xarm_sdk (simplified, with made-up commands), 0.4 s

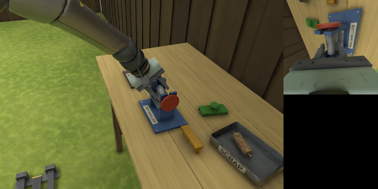R 711 138 110, 57 0 -82, -82 0 -57, 42. Base. Camera 453 -414 544, 26 76 -60, 95 -33 -1
arm.set_servo_cartesian([710.9, 137.6, 110.3, -145.2, 0.3, -90.0])
arm.set_gripper_position(322)
base.move(0.0, 0.0, 0.0)

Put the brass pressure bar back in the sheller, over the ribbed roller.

arm.set_servo_cartesian([684.8, 88.6, 147.4, -145.2, 0.2, -90.0])
base.move(0.0, 0.1, 0.0)
